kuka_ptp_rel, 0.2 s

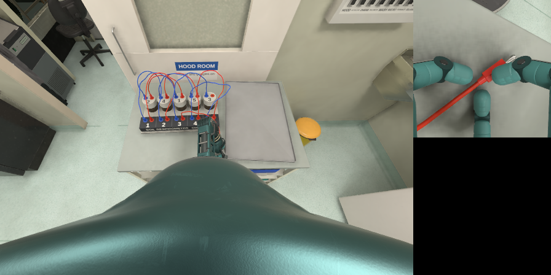R joints 0 14 77 -30 -108 -98, 383 -21 863, -31 20 -93, 9 98 18, 23, tips 0 -20 136, 17 10 135, -17 10 136. Torso joints 808. Base. Head 0 63. Camera 92 0 1683, 46 0 -89, 0 -100 0

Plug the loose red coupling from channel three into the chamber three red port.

PTP_REL {A1 0.02, A2 0.31, A3 -1.26, A4 0.15, A5 0.78, A6 0.45}
GRIP(16.2)
SET_thumb({thumb_x 0.0, thumb_y 2.0, thumb_z 0.0})
SET_index({index_x -2.0, index_y -1.0, index_z -0.1})
SET_middle({middle_x 2.0, middle_y -1.0, middle_z 0.0})
